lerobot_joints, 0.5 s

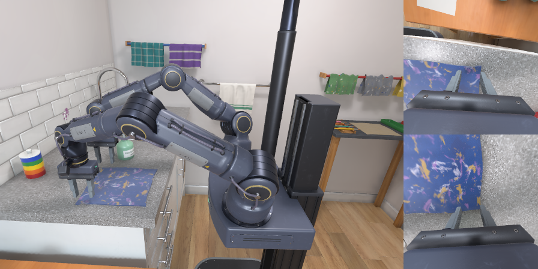R joints -23 59 -25 60 2 67 97, 614 -110 966, -1 0 -100, 100 2 -1, 43. L joints -6 61 14 59 -34 70 -61, 614 90 947, 0 0 -100, 100 2 0, 44. Torso joints 562. Base. Camera 220 729 1451, -1 -92 -39, -100 0 3
{"right_j1.pos": -23.0, "right_j2.pos": 59.4, "right_j3.pos": -24.8, "right_j4.pos": 59.5, "right_j5.pos": 1.9, "right_j6.pos": 67.0, "right_j7.pos": 97.4, "right_grip.pos": 39, "left_j1.pos": -6.3, "left_j2.pos": 60.7, "left_j3.pos": 14.0, "left_j4.pos": 59.2, "left_j5.pos": -34.2, "left_j6.pos": 70.0, "left_j7.pos": -60.7, "left_grip.pos": 40, "t1.pos": 562.1, "forward.pos": 0.0, "left.pos": 0.0, "turn_left.pos": 0.0}

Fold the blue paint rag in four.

{"right_j1.pos": -21.7, "right_j2.pos": 61.6, "right_j3.pos": -24.5, "right_j4.pos": 59.3, "right_j5.pos": 2.2, "right_j6.pos": 64.4, "right_j7.pos": 96.9, "right_grip.pos": 39, "left_j1.pos": -6.2, "left_j2.pos": 60.9, "left_j3.pos": 14.0, "left_j4.pos": 59.4, "left_j5.pos": -34.2, "left_j6.pos": 69.6, "left_j7.pos": -60.6, "left_grip.pos": 40, "t1.pos": 562.2, "forward.pos": 0.0, "left.pos": 0.0, "turn_left.pos": 0.0}
